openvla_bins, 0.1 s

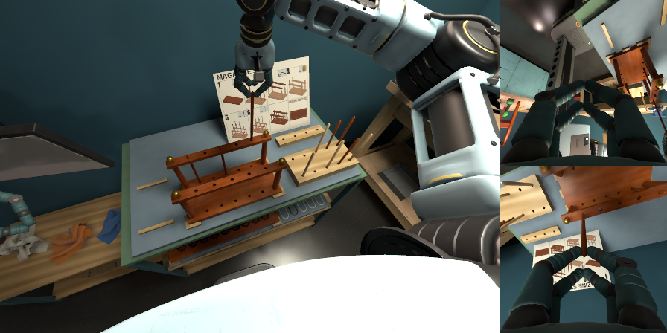R 6 -208 485, -4 33 94, -100 7 -7, 4, tips 19 -9 131, 19 11 131, -19 5 130, -19 -7 130. L -449 115 365, 59 55 59, 24 -81 53, 0, tips 19 8 130, 19 -5 130, -19 -7 131, -19 6 130. Base. Head -16 57. Camera 1472, 0 -55 -84

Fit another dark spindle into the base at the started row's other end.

128 133 136 128 128 128 0 128 128 128 128 128 128 128 128 128 128 128 128 128 128 128 128 128 128 0 128 128 128 128 128 128 128 128 128 128 128 128 128 128 128 128 128
